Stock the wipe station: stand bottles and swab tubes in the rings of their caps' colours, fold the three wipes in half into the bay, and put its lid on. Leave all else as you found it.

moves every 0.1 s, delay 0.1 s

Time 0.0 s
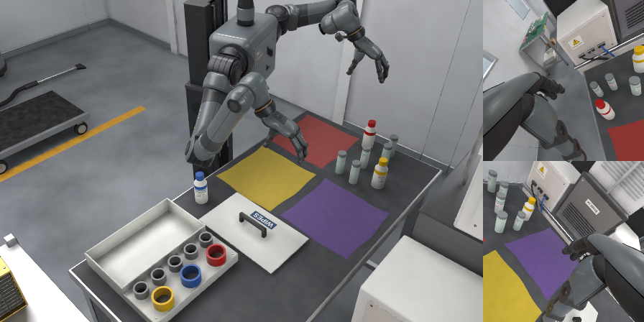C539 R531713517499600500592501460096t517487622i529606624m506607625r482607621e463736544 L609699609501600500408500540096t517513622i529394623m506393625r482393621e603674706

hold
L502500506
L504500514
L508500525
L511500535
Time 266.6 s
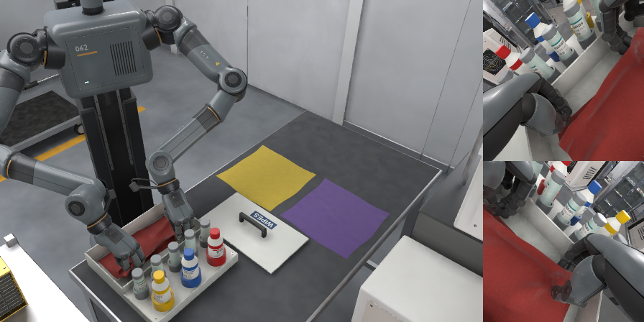C539 R420757445498600501586502448031t516523623i526571624m506570625r487541566e319689493 L453757472501600500441500580000t517458621i524445625m506448624r487459562e491683562

R499488501 L497488504t500508501i500495500m500493500
R498487501 L495486505t500509501i501493500m500493500e505493501
R497486501 L495486506t500505501i500496500e505493501
R496487502500499500500 L494487507t500506501i501494500m500494500e504494502
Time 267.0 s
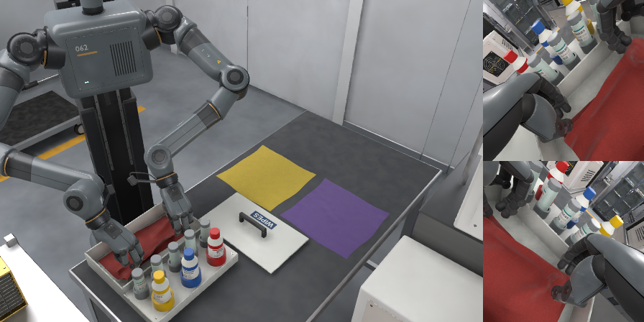C539 R419753445498600501586502448030t516523623i526570624m506570624r487541566e318688492 L451752473501600500441500580012t517468623i525438625m506439625r487460566e492682562

R495488502 L494488508500500500500i500497500
R495489503 L494488507t500505500i500495500m500495500
R494491503 L496490506t500502500i500498500m500498500
R496493502 L497492504t500503500i500497500m500497500
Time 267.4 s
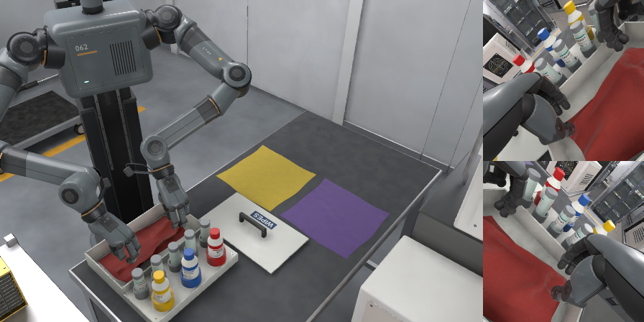C539 R417748446498600501586502449030t516523623i526570624m506570624r487541566e315685492 L449747476501600500441501580024t517474623i525433625m506433625r487460566e493680563

R498496501 L498496503
R499497500 L499498502
hold
R500500500
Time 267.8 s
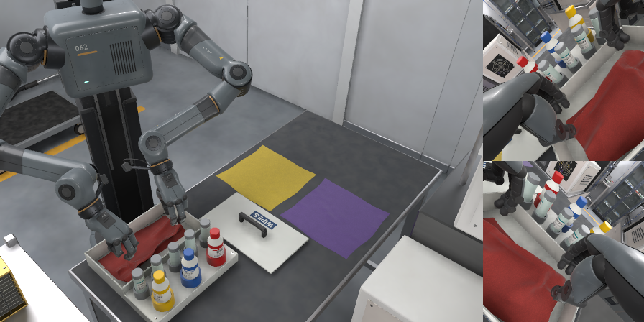C539 R416746447499600501586502449030t516523623i526570624m506570624r487541566e313684492 L448744478501600500441501580030t517476623i526430625m506430625r487460566e494679563

hold
R500501500i500501500m500501500
R499503499499500499500
R499507498498500497500
R499510496497500496500
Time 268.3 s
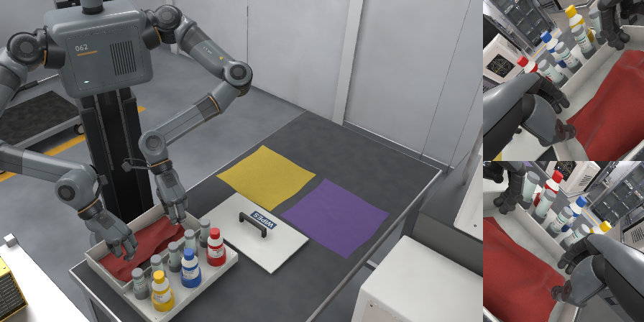C539 R416747446500600500586500449031t516523623i526570624m506571624r487541566e313684492 L448745478501600500441501580030t517476623i526430625m506430625r487460566e494679563

R499512495497501495500
R499513495497501495500
R499513495497500495500
R499513495497500495500
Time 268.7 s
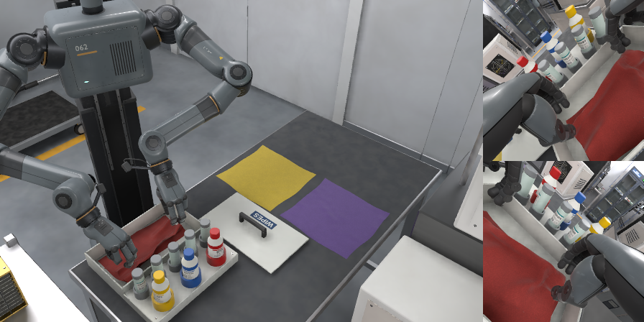C539 R416752444508600495585491449031t516523623i526571624m506571624r487541566e312689496 L448744478501600500441501580030t517476623i526430625m506430625r487460566e494679563

R499513496497500496500
R499509497497500496500
R499507497
hold
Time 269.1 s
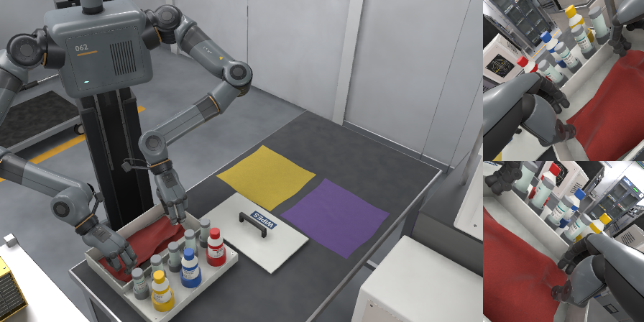C539 R416757442513599492585485449031t516523623i526571624m506571624r487541566e312692498 L448745478501600500441501580030t517476623i526430625m506430625r487460566e494679563

hold
hold
hold
R500502500
R500503500
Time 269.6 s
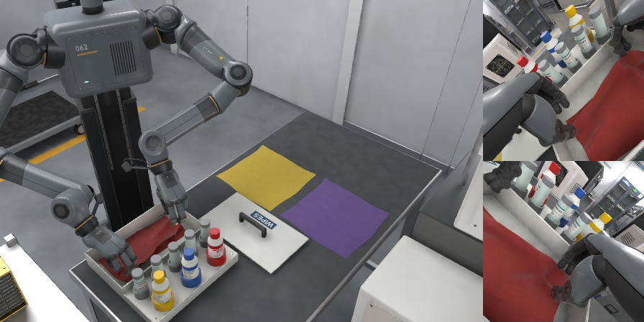C539 R416757442513599492585485449031t516523623i526571624m506571624r487541566e312692498 L448744478501600500441501580030t517476623i526430625m506430625r487460566e494679563

R500504500
R500504500
R500504501
R500504500500500499500
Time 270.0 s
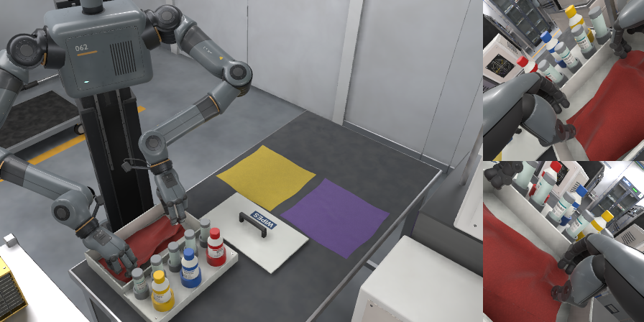C539 R416759442513599492585485449031t516523623i526571624m506571624r487541566e312693498 L448745478501600500441501580030t517476623i526430625m506430625r487460566e494679563

R500504500
R500504500
hold
R500500500
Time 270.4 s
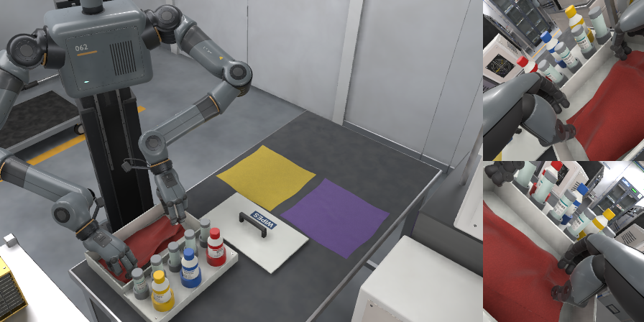C539 R416760442514599492584484449031t516523623i526571624m506571624r487541566e313694499 L448744478501600500441501580030t517476623i526430625m506430625r487460566e494679563

R500500500
Rt501499500
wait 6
R500501500
hold
R498501502t500499501
R496501504
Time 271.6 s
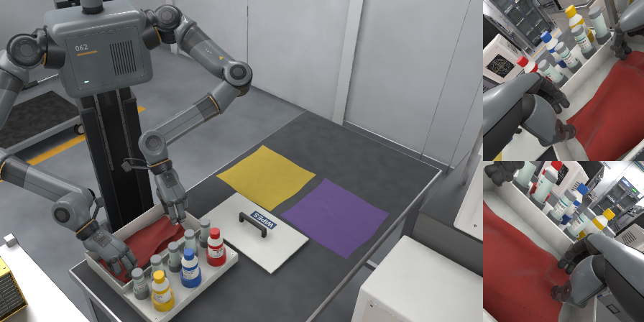C539 R416760442514599492585484449031t517523623i526571624m506571624r487541566e313694499 L448744478501600500441501580030t517476623i526430625m506430625r487460566e494679563

R495501505
R494501504
R494501504
R494501504t500497500
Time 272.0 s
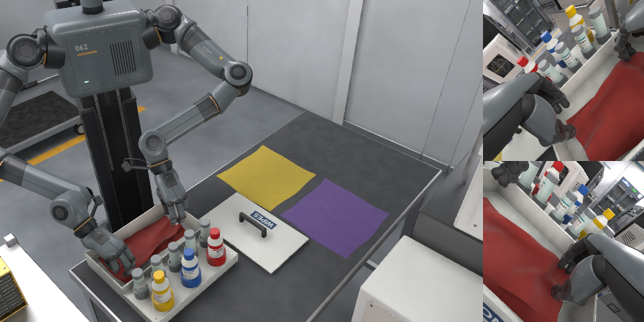C539 R414760444514599492585484449030t517524624i526571624m506571624r487541566e311694500 L448744478501600500441501580030t517476623i526430625m506430625r487460566e494679563

R496501503
hold
Rt499497500
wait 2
R499492501 L501495501
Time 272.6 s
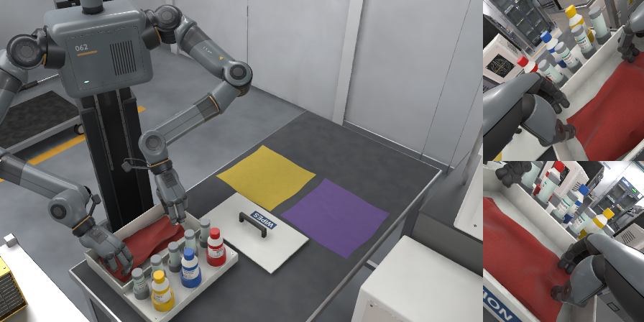C539 R412760445514599492584484449032t517522624i526571624m506571624r487541566e309694501 L448744478501600500441501580030t517476623i526430625m506430625r487460566e494679563

R500481501t500496500i500502500m500502500 L502489502t500502500i500498500m500498500
R503470502500501501500t500499500 L502484503t500505500i500496500m500496500
R506465505501501503500t501498500i500503500m500503500 L504482504t500502500i500498500m500498500
R510464508503501505500t501497500i500504500m500504500 L506481506t500506500i501494500m500494500
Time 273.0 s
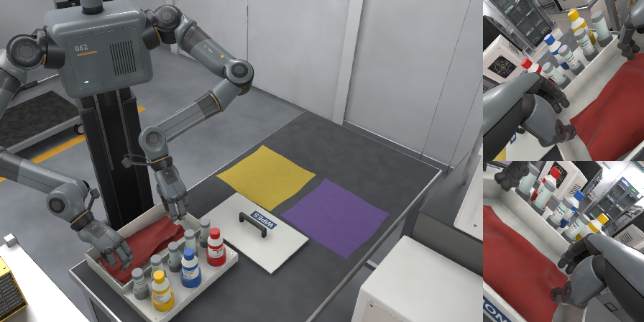C539 R413751446512599492584485448036t516520624i526572624m506573624r487541566e307690499 L448739479501600500441501581035t517479623i526427625m506427625r487460566e496677565

R514466511504502506500t500498500m500503500 L507482507t500502500i500498500m500498500
R516466512505502507500t500494500i501506500m500506500 L508482507t500507500i501494500m500494500
R516468512505502507500t500498500i500502500m500502500 L508483508500501500500t500502500i500499500m500499500e509488508
R513474510504502505500t500494500i501506500m500506500 L506486507t500506500i501494500m500494500
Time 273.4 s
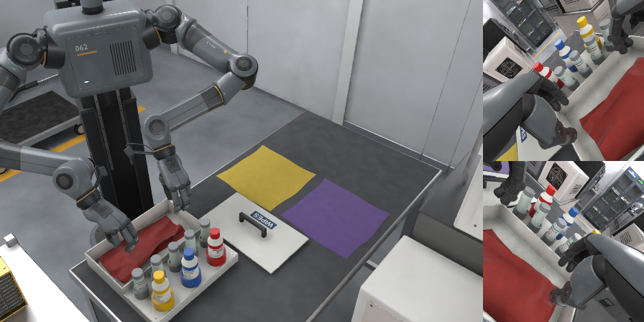C539 R418738450504600497584495446044t517517624i526577624m506577625r487541566e311686494 L451733481501600500441501580043t516483623i526423625m506423625r487460566e499674567

R509482508502501503500t500496500m500504500 L504490505
R504490503501500502500
R501496501 L500499501
hold
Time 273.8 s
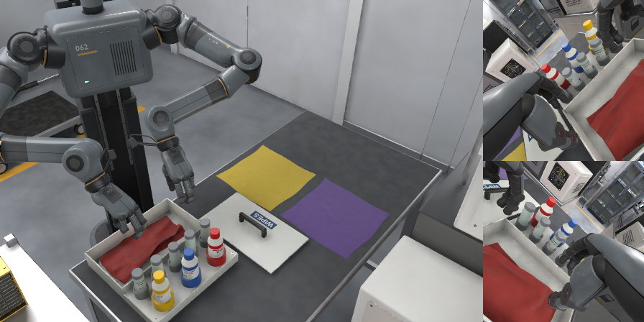C539 R422730453498600501583502444054t517511624i527582624m506582625r487541566e315683491 L453728484501600500441501581054t516488623i527418625m506418625r487460566e501671570

hold
R498504498499500499500t500504500i500497500m500497500
R496510496498500498500t500505500m500498500
R493515494498499496500t501515498i499493500m500493499r500500498
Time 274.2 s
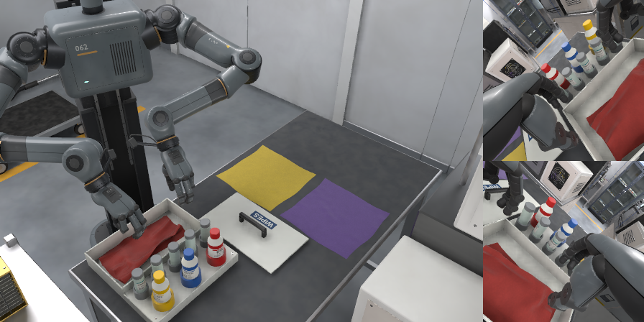C539 R421731452499600500583501444052t517513624i527581624m506581625r487541566e314683491 L453728484501600500441501581055t516489623i527417625m506417625r487460566e501671570

R491519493497498495500t500504500i500496500m500496500r500500501
R489522491496498495500t500502500i500495500m500495500r500500501
R489523491496498494500t500502500i500498500m500498500r500500501
R490524492496498494500t501513498i500494500m500494499r500500498
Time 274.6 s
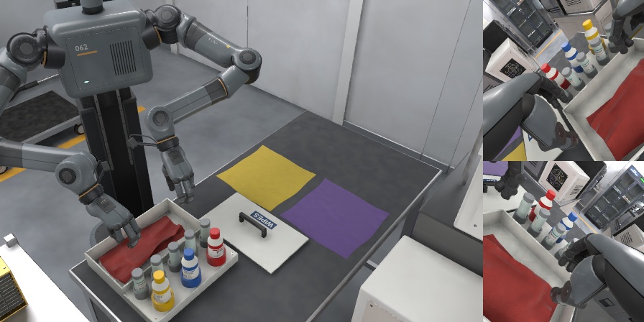C539 R418738449505600496584494446039t517520623i526576624m506576624r487540567e311686495 L453728484501600500441501581055t516489623i527417625m506417625r487460566e501671570

R491525493497498494500t500502500i500497500m500496500r500499500
R494526495t500504500i500497500m500497500r500500499
R496526497499500499500t501513497i499492499m500492498r500500498
R498524499t499500500i500499500m500499500r500500501
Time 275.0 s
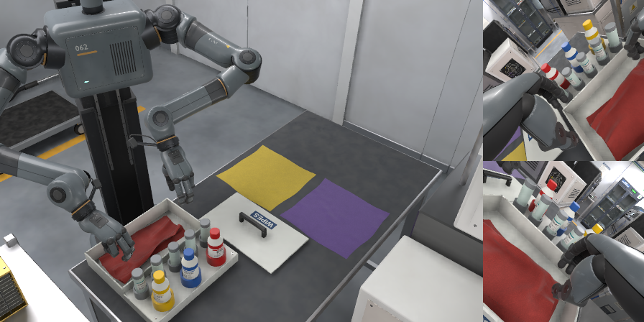C539 R414749446513599493585485449029t517526623i526571624m506571624r487540566e308690499 L453728484501600500441501581055t516489623i527417625m506417625r487460566e501671570

R498522501t499492501m500502501e503506503
R499516500t499489502e503504502
R499510500
R500505501
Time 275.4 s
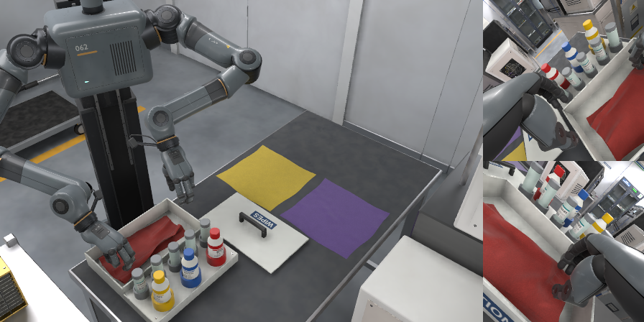C539 R414758446513599492585485449029t517525623i526570624m506570624r487540567e309693501 L453728484501600500441501581055t516489623i527417625m506417625r487460566e501671570

hold
R500500500
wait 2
R500501500
R500503500
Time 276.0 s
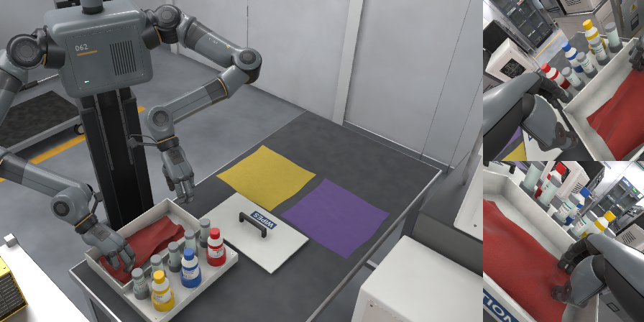C539 R414759446513599492584485449031t517523623i526570624m506571624r487540567e310694501 L453728484501600500441501581055t516489623i527417625m506417625r487460566e501671570

R500504500
R500504500
R500500500
hold
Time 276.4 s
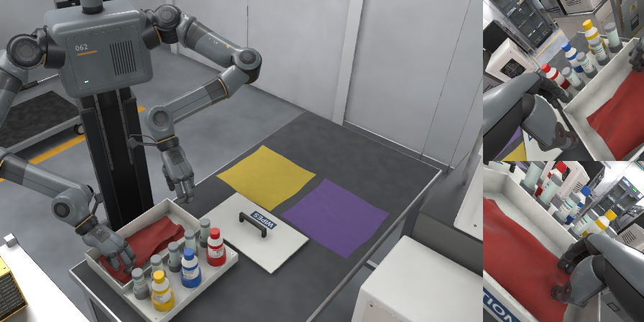C539 R414760446513599492584485449031t517523623i526570624m506571624r487540567e310694501 L453728484501600500441501581055t516489623i527417625m506417625r487460566e501671570

hold
hold
hold
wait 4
R498501502
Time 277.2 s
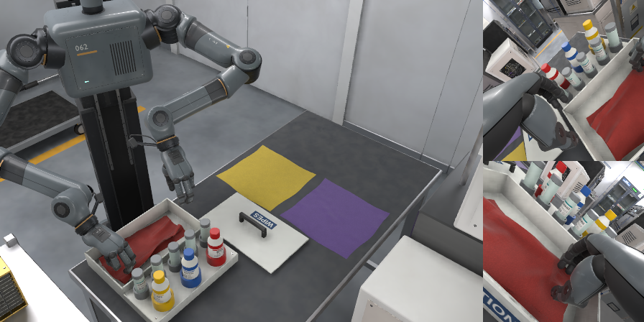C539 R414760446513599492584485449031t517523623i526570624m506571624r487540567e310694501 L453728484501600500441501581055t516489623i527417625m506417625r487460566e501671570

R496501503
R495501504
R495500504
R495500504
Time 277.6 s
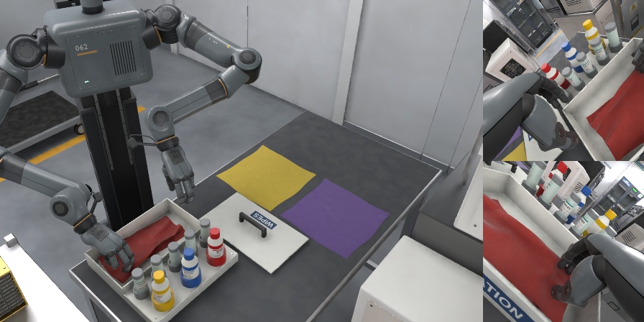C539 R412760448513599492584485449030t517524623i526570624m506571624r487540567e308694502 L453728484501600500441501581055t516489623i527417625m506417625r487460566e501671570

R496501504t500498501
R496501504
R495500505
R496501503
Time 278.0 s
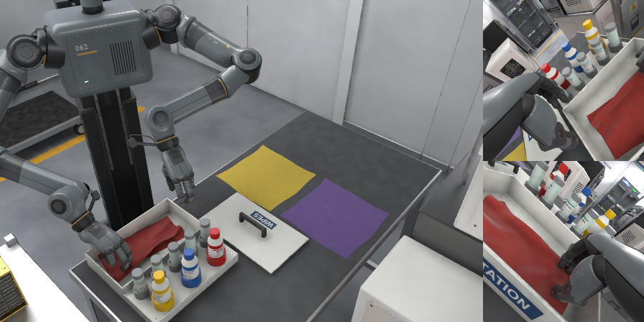C539 R410760449513599492584485449030t517524624i526570624m506571624r487540567e306694503 L453728484501600500441501581055t516489623i527417625m506417625r487460566e501671570

R498501501t500497500
hold
hold
hold
R502491499i500501500
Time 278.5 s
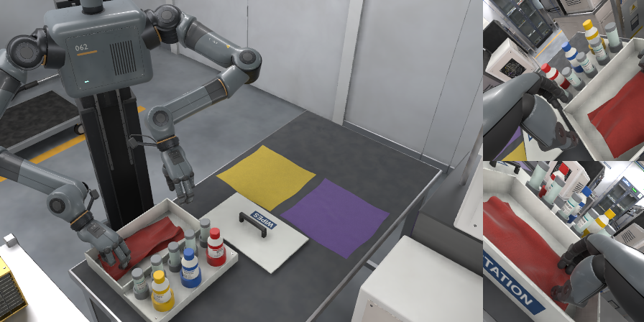C539 R410760450513599492584485449031t517523624i526570624m506571624r487540567e305694504 L453728484501600500441501581055t516489623i527417625m506417625r487460566e501671570

R504481497t500497500i500502500m500501500
R508471497500500500500t500499500
R511466499501500502500t500498500i500503500m500503500
R514464502503501504500t500498500i500503500m500504500
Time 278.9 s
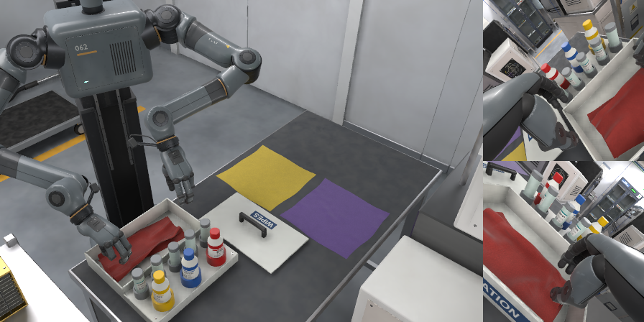C539 R412752449513599492584485449035t517520624i526572624m506571624r487540567e305692502 L453728484501600500441501581055t516489623i527417625m506417625r487460566e501671570

R516464505504502506500
R517466507505502507500t500496500i500505500m500505500
R516468508505502507500t500498500i500502500m500502500
R514473507504502505500t500495500i500504500m500504500
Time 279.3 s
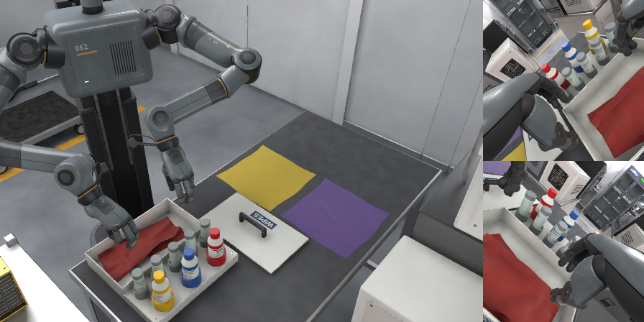C539 R418737451504600498584496446043t517517624i526577624m506577625r487540567e310686495 L453728484501600500441501581055t516489623i527417625m506417625r487460566e501671570

R510480505503502503500
R505489502501501502500
hold
hold
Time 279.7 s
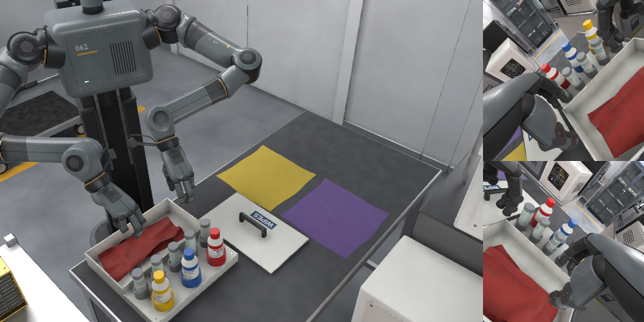C539 R422730453499600501583502444050t516514624i527579624m506580625r487540567e315683491 L453728484501600500441501581055t516489623i527417625m506417625r487460566e501671570

hold
R505500506t500501500 L506500504i500501500m500501500
R511499512500501500500t500499500i500501500m500501500 L513499509500501500500i500500499m500500499
R518498518500502500500 L521498513500502500500i500500499
R523498522500503500500i500502500m500502500 L526498517500503500500t500502500i500498500m500498500
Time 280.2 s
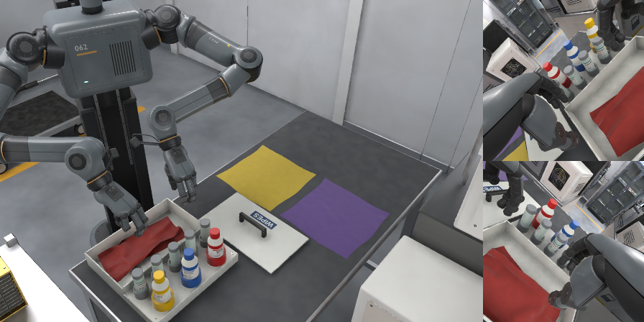C539 R424730455499600501582502444050t516514624i527580624m506580625r487540567e317684491 L455728485501600500442501581054t516489623i527418625m506418625r487460566e503670573

R526498525500503500500m500501500 L530498519500503500500
R527498527500503500500t500498500i500502500m500502500e524507498 L532498519500504500500i500498500m500498500e513481535
R527498528500503500500 L532498520500504500500i500499500e511478535
R528498527500503500500t500498500i500502500m500502500 L532498521500503500500t501502500i500498500m500498500
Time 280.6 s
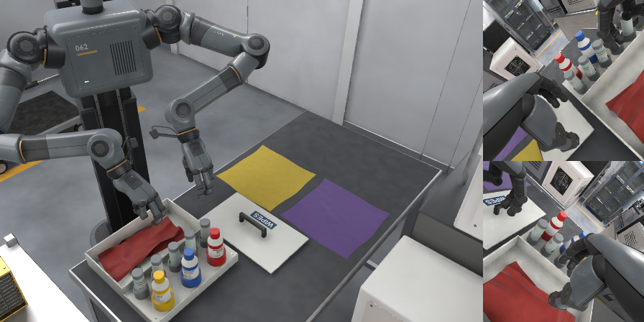C539 R434729465499600501580502440053t516512624i527582624m506582625r487540567e326688490 L468727493501600500446501584058t516490623i527416624m506416625r487460566e508664586

R528498527501503500500 L532498520500503500500
R528498528501503500500t500498500i500502500m500502500 L533498520501503500500t500502500i500498500m500498500
R529500527500504500500 L533500520501503500500t500502500m500498500
R530502526500504500500t501497500i500502500m500502500 L533502519500504500500t500502500i500498500m500498500
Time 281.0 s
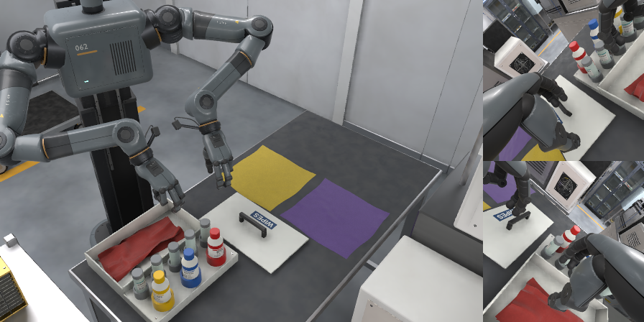C539 R448728479498600502577502436058t516510624i527584624m506584624r487540567e342692492 L484726503501600500451500587062t517492623i527414624m506414625r487460566e511653605

R530504524500503500500m500502500 L533505518500504500500t500502500
R531507522500503499500t500497500i500502500m500502500 L534507517500503500500t500502500m500499500
R532511520500503499500i500502500m500502500e532502508 L534510515500502501500i500499500m500499500
R532513518500503500500t500498500i500503500m500502500 L533513514500503501500t500502500i500499500m500498500
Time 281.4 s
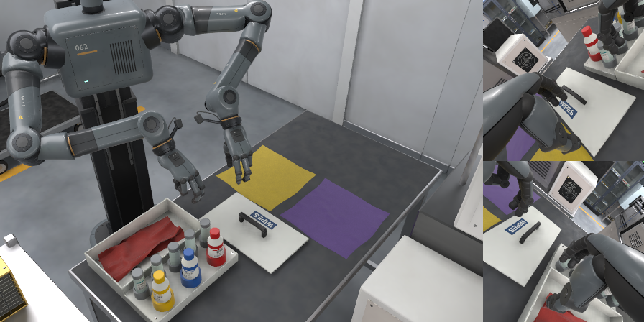C539 R461730489499600502573502432063t517507624i527586624m506586624r487540567e356694495 L498729511501600500455500589066t517495623i527412625m506412625r487460566e510646615

R532514516500503500500t500498500m500502500 L533514513500503500500t500501500i500499500m500499500
R532514516500503500500t500498500i500502500m500502500 L533514513500503499500t500501500i500499500m500499500
R528513515500503499500t500498500m500502500 L529514512500503500500i500499500
R524511513500502499500i500501500 L525512510500502500500t500501500i500499500m500499500
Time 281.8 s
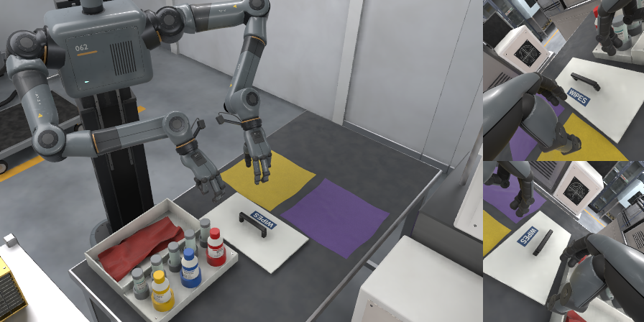C539 R474735495498600502570502429067t517505624i527588624m506588624r487540567e367694500 L511734516501600500459500591068t517496623i527411625m506411624r487460566e509645619

R518508510500502499500 L519508507500502500500
R512505506 L513505505
R506503503 L506503503
R502501501500500500500 L501501501
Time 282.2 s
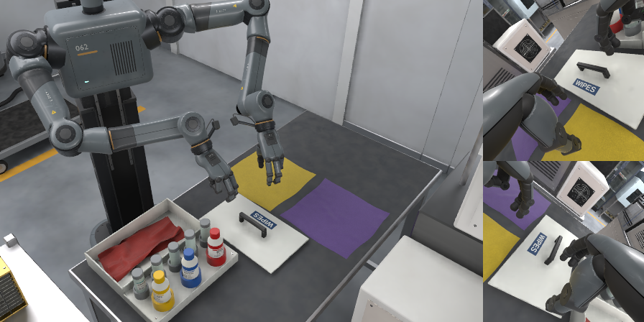C539 R482739500499600502568502427069t517504624i527589624m506590624r487540567e376694505 L520738520501600500462500592069t517496623i527410625m506410624r487460566e508644620

hold
hold
B500500501
B500500510
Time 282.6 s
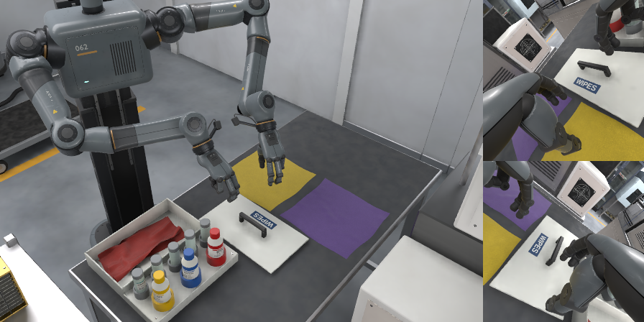C539 R483739500499600502568502427069t517504624i527589624m506590624r487540567e376694505 L520738520501600500462500592069t517496623i527410625m506410624r487460566e508644620

B500500527
L500500502 B500500547
R501500503 L501500503 B500500559
L502500503 B500500564
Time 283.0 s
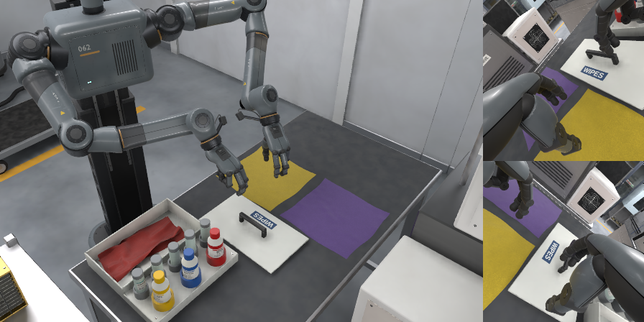C539 R491740509499600502574502433069t517504624i527589624m506590624r487540567e382694505 L526738533501600501453500589069t517496623i527410625m506410624r487460566e506644629

R501500502 B500500560
B500500550
R499499498 B500500534
L499499498 B500500515
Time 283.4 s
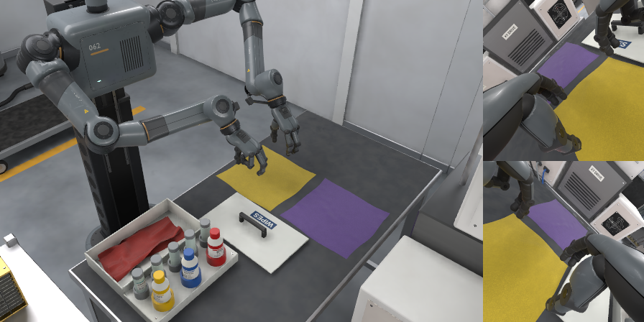C539 R504739531499600501585502447069t517504624i527589624m506590624r487540567e400694508 L535738561500600500439500579069t517496623i527410625m506410624r487460566e497644654

R499500497 L499499497
hold
hold
hold
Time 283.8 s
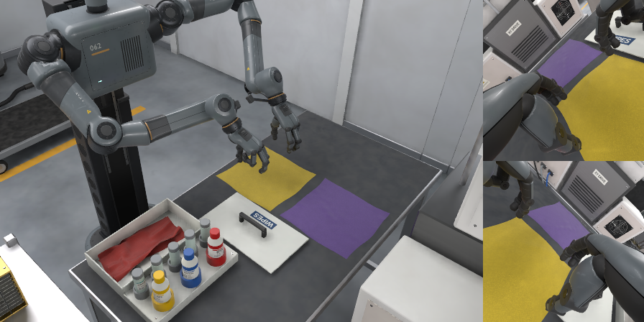C539 R504740531499600501585502448069t517504624i527589624m506590624r487540567e400694507 L535738560501600501438500579069t517496623i527410625m506410624r487460566e497644654

hold
hold
hold
hold
